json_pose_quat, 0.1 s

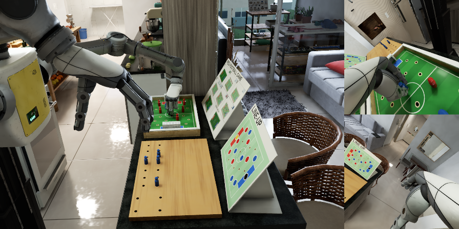R 519 -473 484, 0 0 -100, 100 0 0, 104, tips 9 -10 133, 25 112 135, 7 113 135, -11 113 131. L 601 438 47, 0 0 -100, 24 97 0, 7, tips 16 -38 134, 26 -61 136, 6 -60 135, -11 -45 62. Base. Camera 642 -943 730, -2 89 -45, 100 0 -5
{"right": {"position": [0.519, -0.473, 0.484], "rotation": [0.001, -0.707, -0.707, 0.001], "gripper": 0.104, "thumb": [0.009, -0.010, 0.133], "index": [0.025, 0.112, 0.135], "middle": [0.007, 0.113, 0.135], "ring": [-0.011, 0.113, 0.131]}, "left": {"position": [0.601, 0.438, 0.047], "rotation": [0.002, -0.123, -0.992, 0.001], "gripper": 0.007, "thumb": [0.016, -0.038, 0.134], "index": [0.026, -0.061, 0.136], "middle": [0.006, -0.060, 0.135], "ring": [-0.011, -0.045, 0.062]}, "base": [0.000, 0.000, 0.000]}

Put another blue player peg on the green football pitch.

{"left": {"position": [0.601, 0.438, 0.041], "rotation": [0.001, -0.123, -0.992, 0.000], "gripper": 0.000, "thumb": [0.014, -0.045, 0.132], "index": [0.025, -0.055, 0.134], "middle": [0.006, -0.058, 0.134], "ring": [-0.010, -0.044, 0.063]}}
